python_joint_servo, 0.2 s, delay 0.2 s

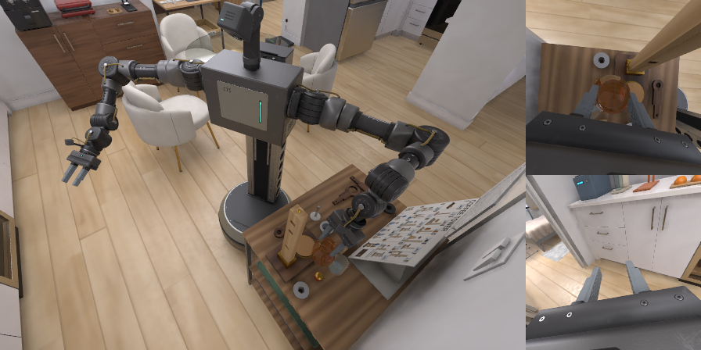R joints 84 79 -120 100 17 -15 -92, 617 -531 191, 94 10 -33, 10 -99 0, 44. L joints 114 87 -111 118 -66 4 -95, 435 475 203, 34 -26 -90, -61 -79 -1, 51. Torso joints 711. Base. Camera 829 402 953, -59 -26 -77, -43 90 2
right.servo_j([1.462, 1.372, -2.086, 1.738, 0.292, -0.257, -1.610])
right.gripper.move(0.044)
left.servo_j([1.981, 1.518, -1.943, 2.063, -1.153, 0.077, -1.662])
left.gripper.move(0.051)
torso.move(0.711)
base.move(0.000, 0.000, 0.000)

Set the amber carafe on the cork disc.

left.servo_j([1.936, 1.514, -1.942, 2.137, -1.133, 0.147, -1.872])
left.gripper.move(0.045)
